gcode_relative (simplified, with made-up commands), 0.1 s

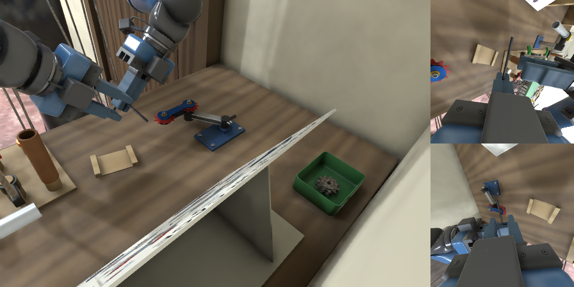R 410 -24 987, 0 71 -71, 0 -71 -71, 26. L 369 1 958, 0 -69 -72, 2 -72 69, 3. Base. Camera 808 -184 1276, -51 53 -68, 68 73 6

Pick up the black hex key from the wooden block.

T1 G91 G1 X-5.9 Y-16.0 Z11.5 A0.5 B-0.6 C-0.1 S26.2
T2 G91 G1 X0.8 Y19.2 Z-1.5 A4.8 B2.2 C3.1 S0.1
